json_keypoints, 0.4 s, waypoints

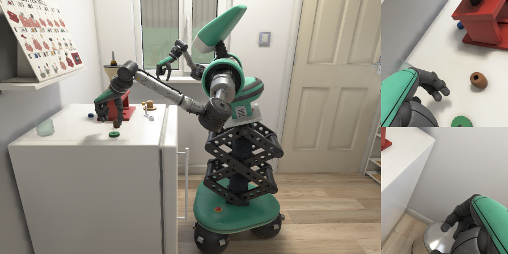R 459 -104 961, -2 15 -99, 98 20 1, 17, tips 15 24 124, 15 70 125, 7 43 74, -10 41 66, -21 39 60. L 490 524 908, 1 -1 -100, -95 30 -2, 56, tips 15 -11 124, 24 -82 125, 6 -82 125, -10 -40 66, -21 -39 59. Base. Camera 56 1368 1219, 15 -93 -35, -99 -16 2
{"right": {"points": [462.0, -121.5, 1079.3, 441.0, -107.3, 960.6, 477.4, -99.8, 960.8], "thumb": [15.2, 24.3, 124.4], "index": [15.1, 69.6, 125.3], "middle": [6.7, 43.4, 74.3], "ring": [-9.8, 40.6, 66.3], "little": [-21.0, 39.0, 59.5]}, "left": {"points": [488.3, 524.9, 1027.9, 453.6, 535.4, 907.3, 526.4, 512.6, 908.5], "thumb": [15.3, -10.9, 124.2], "index": [24.1, -82.2, 125.1], "middle": [6.0, -82.3, 124.8], "ring": [-9.8, -40.0, 66.0], "little": [-21.5, -38.9, 59.3]}, "base": [0.0, 0.0, 0.000]}

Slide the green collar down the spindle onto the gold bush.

{"right": {"points": [461.9, -121.6, 1079.1, 441.1, -107.5, 960.3, 477.2, -100.1, 960.6], "thumb": [15.4, 24.5, 124.4], "index": [14.6, 69.8, 125.4], "middle": [6.6, 43.5, 74.5], "ring": [-9.8, 40.7, 66.3], "little": [-20.8, 38.9, 59.5]}, "left": {"points": [480.0, 540.0, 1013.4, 443.9, 551.2, 893.3, 516.8, 528.3, 893.6], "thumb": [15.4, -10.4, 124.1], "index": [24.1, -82.3, 125.1], "little": [-20.6, -38.9, 58.8]}, "base": [-0.2, 0.1, 0.000]}
